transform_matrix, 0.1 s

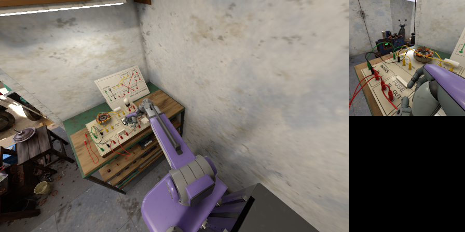R 613 31 954, -31 53 -79, 87 49 0, 7, tips 18 29 104, 18 66 105, 6 37 87, -8 31 78, -19 32 71. Base. Head -42 50. Camera 14 119 1673, 48 -43 -76, -67 -74 0
matrix: -0.388 0.870 -0.305 0.613 0.686 0.494 0.535 0.031 0.616 -0.002 -0.788 0.954; gripper: 0.007; thumb: 0.018 0.029 0.104; index: 0.018 0.066 0.105; middle: 0.006 0.037 0.087; ring: -0.008 0.031 0.078; little: -0.019 0.032 0.071
base: 0.000 0.000 0.000
head: -0.734 0.866

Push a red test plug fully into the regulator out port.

matrix: -0.388 0.870 -0.305 0.614 0.686 0.494 0.535 0.032 0.615 -0.002 -0.788 0.961; thumb: 0.017 0.030 0.104; middle: 0.006 0.037 0.086; little: -0.018 0.033 0.070
